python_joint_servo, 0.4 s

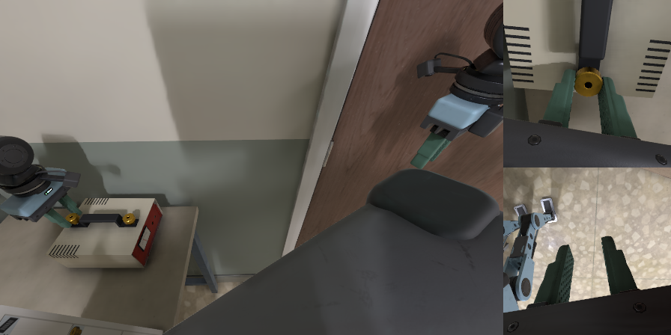R joints 109 109 -63 134 112 -114 28, 198 -468 310, 0 0 -100, 0 -100 0, 30. L joints 96 28 -84 68 82 -89 -89, 588 209 119, 0 0 -100, -78 62 0, 25. Torso joints 489. Base. Camera 120 -42 565, 61 -36 -70, -51 -86 0
right.servo_j([1.908, 1.908, -1.107, 2.332, 1.947, -1.983, 0.494])
right.gripper.move(0.030)
left.servo_j([1.670, 0.486, -1.465, 1.179, 1.437, -1.555, -1.558])
left.gripper.move(0.025)
torso.move(0.489)
base.move(0.000, 0.000, 0.000)

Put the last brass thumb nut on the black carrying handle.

right.servo_j([1.907, 1.909, -1.110, 2.332, 1.944, -1.981, 0.493])
left.servo_j([1.681, 0.473, -1.492, 1.161, 1.454, -1.538, -2.356])
left.gripper.move(0.039)
